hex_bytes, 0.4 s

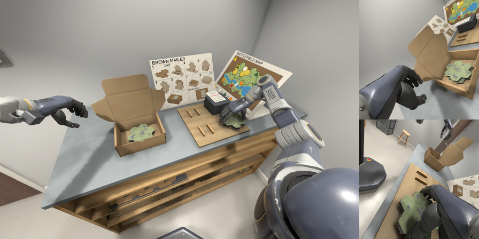R 288 492 516, -5 100 -1, -98 -6 -19, 96, tips 16 -16 120, 21 107 123, 4 102 126, -12 101 122, -28 100 104. L -366 325 348, 6 97 26, -23 26 -94, 28, tips 15 -25 124, 21 -69 125, 4 -68 125, -12 -69 121, -27 -71 109. Base. Head -19 43. Camera 1379, 0 68 73, 100 0 0

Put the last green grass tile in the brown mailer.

80180879380080080017F7F782380F8047F080E8007E77FF8017EC7FF8007F580C800800800800800800B5A800800800800800800800800800800800800800800800800800800800800
